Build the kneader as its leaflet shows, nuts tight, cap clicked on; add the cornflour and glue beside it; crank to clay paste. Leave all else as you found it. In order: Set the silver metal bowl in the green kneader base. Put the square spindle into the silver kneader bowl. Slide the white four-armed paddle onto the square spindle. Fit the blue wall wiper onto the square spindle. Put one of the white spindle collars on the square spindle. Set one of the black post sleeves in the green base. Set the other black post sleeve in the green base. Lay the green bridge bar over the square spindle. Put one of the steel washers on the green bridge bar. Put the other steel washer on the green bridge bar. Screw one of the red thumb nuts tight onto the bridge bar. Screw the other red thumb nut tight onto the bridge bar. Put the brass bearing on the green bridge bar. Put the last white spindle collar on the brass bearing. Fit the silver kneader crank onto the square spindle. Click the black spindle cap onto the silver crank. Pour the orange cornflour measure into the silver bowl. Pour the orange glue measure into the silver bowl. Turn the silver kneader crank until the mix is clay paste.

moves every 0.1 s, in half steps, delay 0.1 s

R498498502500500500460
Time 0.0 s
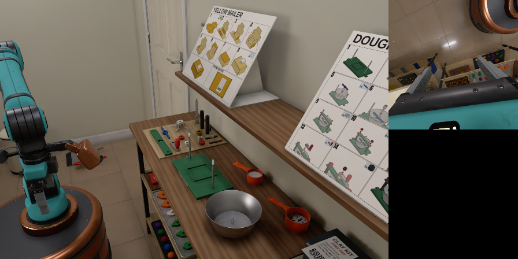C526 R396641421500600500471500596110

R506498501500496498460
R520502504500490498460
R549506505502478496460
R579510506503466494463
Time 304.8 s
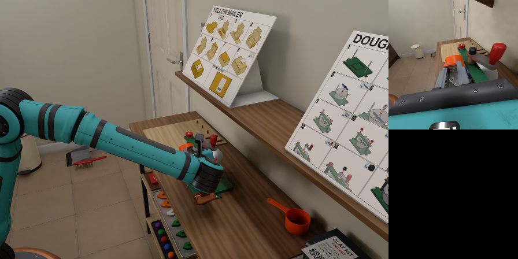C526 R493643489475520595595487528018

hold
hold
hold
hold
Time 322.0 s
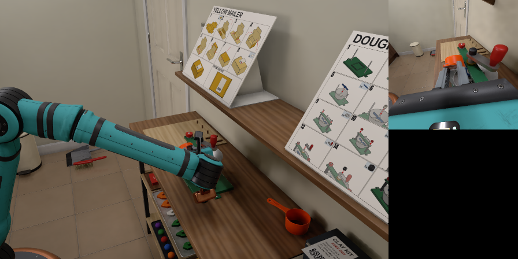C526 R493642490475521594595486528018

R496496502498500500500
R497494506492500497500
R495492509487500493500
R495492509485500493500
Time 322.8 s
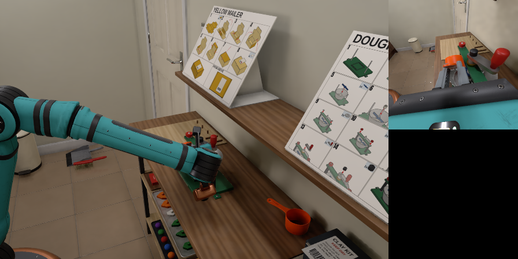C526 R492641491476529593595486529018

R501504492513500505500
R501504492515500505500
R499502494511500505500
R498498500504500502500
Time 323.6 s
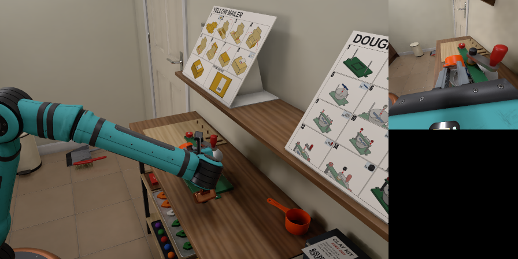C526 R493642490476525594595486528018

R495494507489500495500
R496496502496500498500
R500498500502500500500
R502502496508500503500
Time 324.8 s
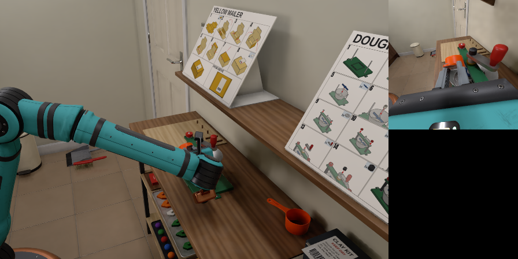C526 R493642490475524594595486528018

R495492507
hold
R500498500502500500500
R502502496508500503500
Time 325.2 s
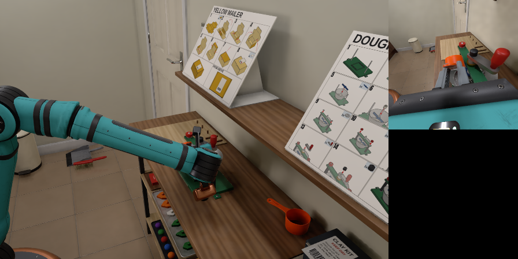C526 R492641491476529593595486529018

R501504494513500505500
R501504494515500507500
hold
R496496502498500498500
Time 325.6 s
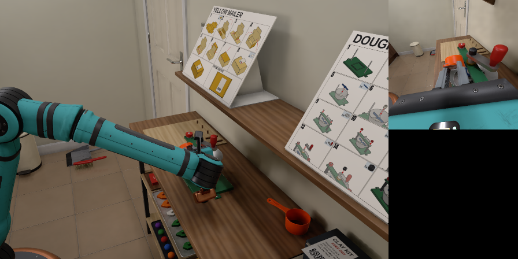C526 R493642490475521594595487528018

R493490511483500492500
R490484517469500487500
R488482523460500484500
R489482529454498480500
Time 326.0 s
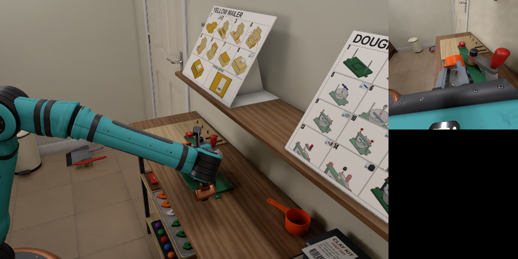C526 R492641492476535591594485530018

R487482533448498477500
R484482538441496476500
R482484540437496474500
R482488540437494472500
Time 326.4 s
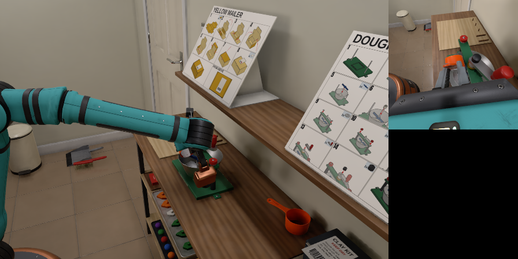C526 R489639497481564574591483537018

R482490540437492470500
R484492538437490470500
R484492538437488468500
R483494536439488468500
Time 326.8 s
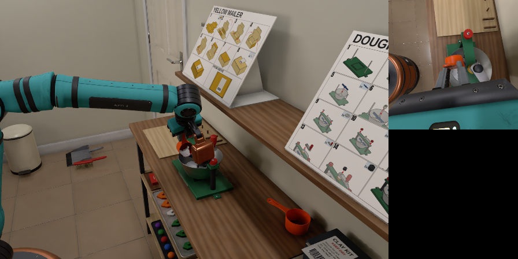C526 R487638504492589546586483548018

R481496534439490468500
R479500532438494466500
R479506532438496466500
R481512532440498466500
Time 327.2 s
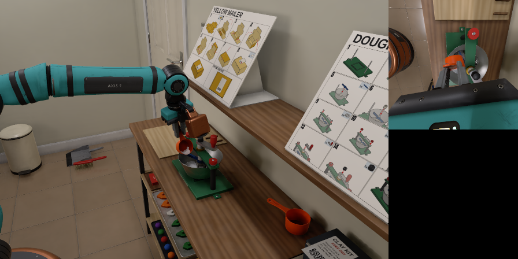C526 R484638509509599512581486558018

R483514530440498466500
R485516528440500466500
R484518524438500466500
R486518521438504466500
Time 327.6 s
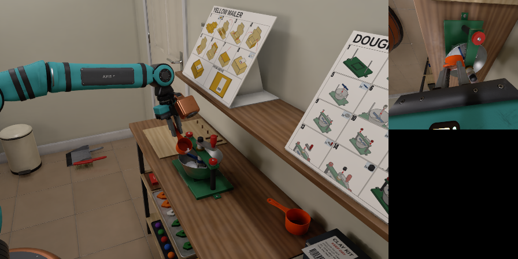C526 R481641514529594479578490562018

R486520519439506468500
R488518519441510468500
R488518517443512469500
R487514515451512475500
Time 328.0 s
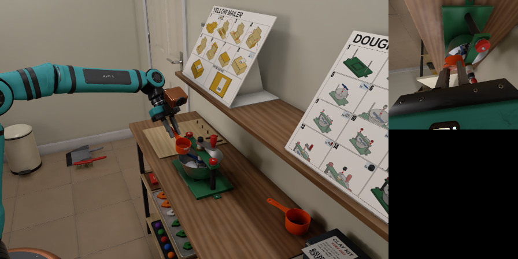C526 R479645518543574448579496561018

R491510511458510480500
R492506505
R496502500485504495500
hold
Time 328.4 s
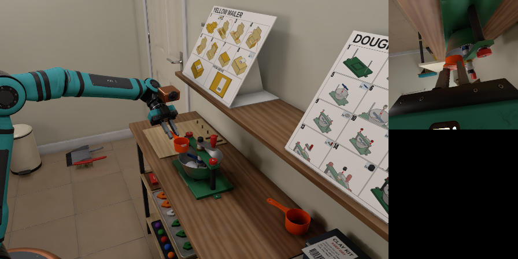C526 R478646519546559434582500557018

hold
hold
hold
hold
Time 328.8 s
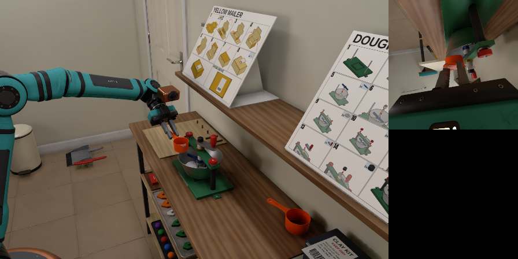C526 R478646519546559433582500557018

R500498496
R499498494
hold
hold
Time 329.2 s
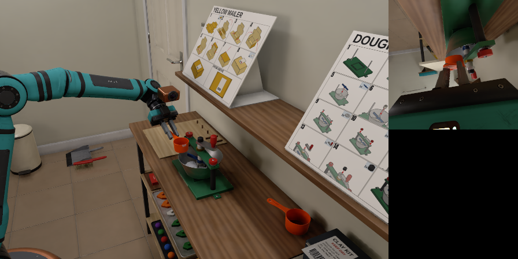C526 R478646519546559433582500557018

hold
hold
hold
hold
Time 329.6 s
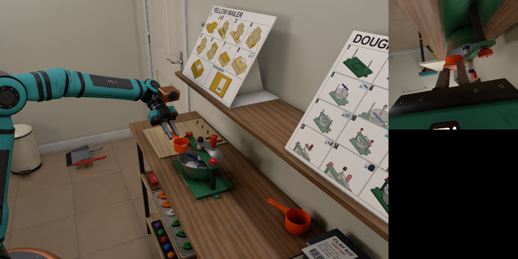C526 R478646519546559433582500557018

hold
hold
hold
hold
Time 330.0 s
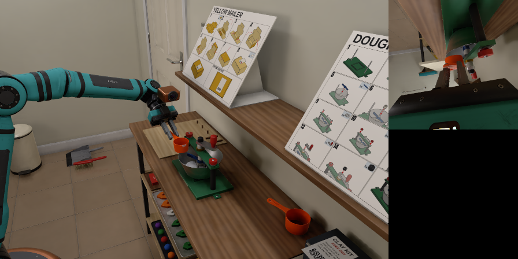C526 R478646519546559433582500557018

hold
hold
hold
hold
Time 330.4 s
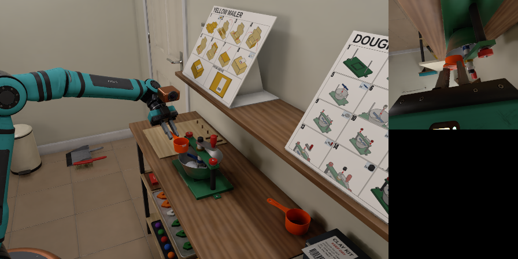C526 R478646519546559433582500557018

hold
hold
hold
hold
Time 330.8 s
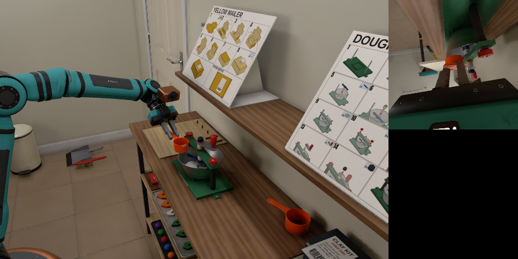C526 R478646519546559433582500557018

hold
hold
hold
hold
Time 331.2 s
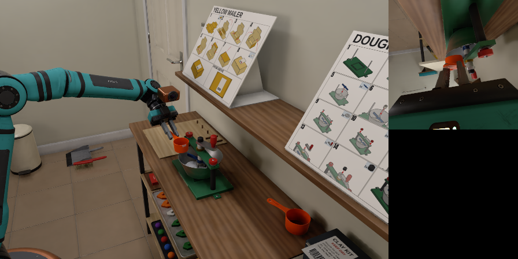C526 R478646519546559433582500557018

hold
hold
hold
hold
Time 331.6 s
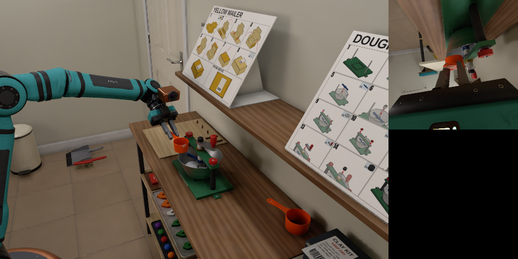C526 R478646519546559433582500557018

hold
hold
hold
hold
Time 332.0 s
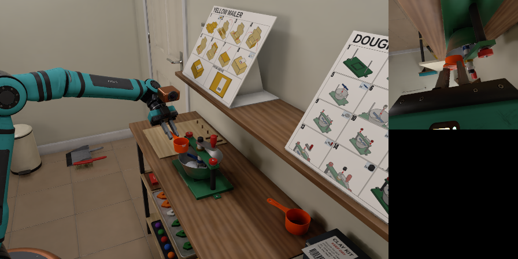C526 R478646519546559433582500557018

hold
hold
hold
hold
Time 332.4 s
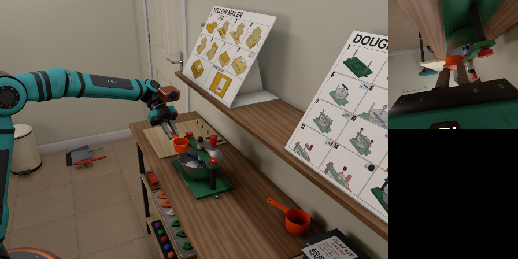C526 R478646519546559433582500557018

hold
hold
hold
hold
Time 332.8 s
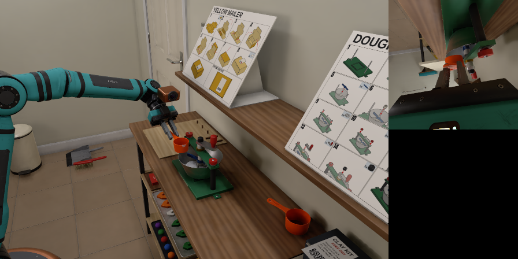C526 R478646519546559433582500557018

hold
hold
hold
hold
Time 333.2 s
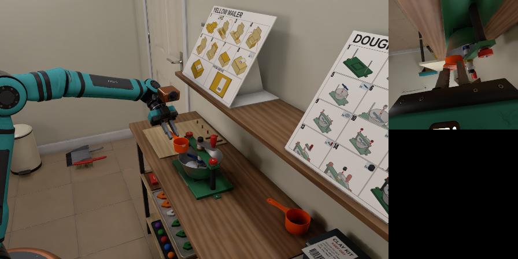C526 R478646519546559433582500557018

hold
hold
hold
hold
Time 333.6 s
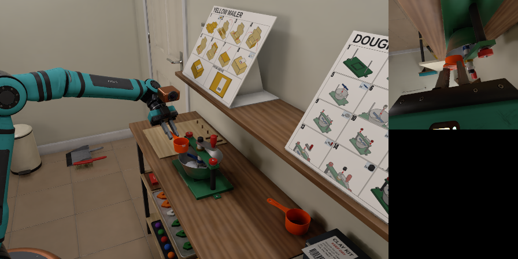C526 R478646519546559433582500557018

hold
hold
hold
hold
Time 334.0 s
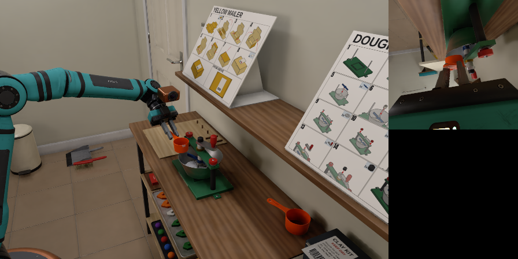C526 R478646519546559433582500557018

hold
hold
hold
hold
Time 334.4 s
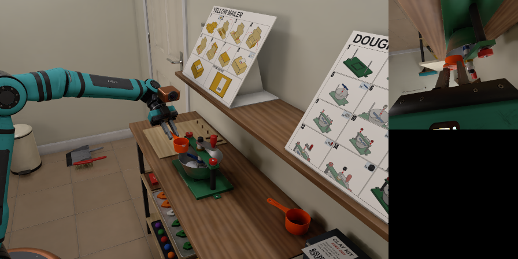C526 R478646519546559433582500557018

hold
hold
hold
hold
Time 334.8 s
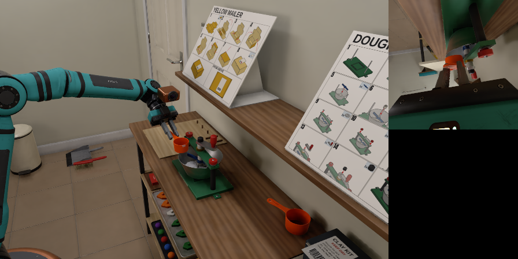C526 R478646519546559433582500557018

hold
hold
hold
hold
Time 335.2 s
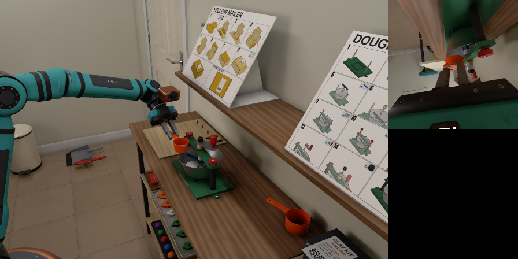C526 R478646519546559433582500557018

hold
hold
hold
hold
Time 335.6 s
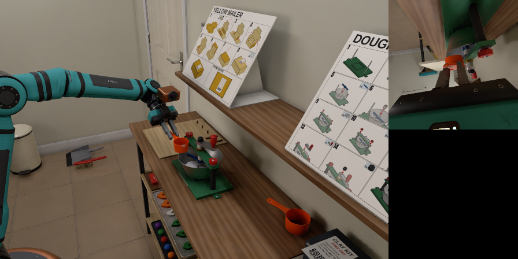C526 R478646519546559433582500557018

R493498511500498500500
R482498526
R467498553500494500500
R455498575500492500500
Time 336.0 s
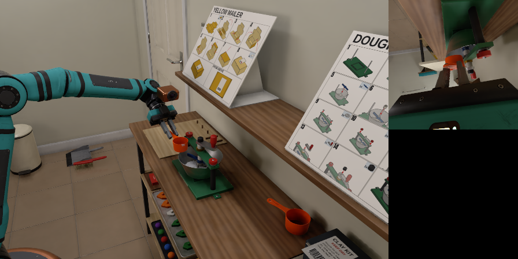C526 R476646523547559434581501558018

R447500596500488500500
R446504608500488500500
R465512612500488500500
R490518605500488500500
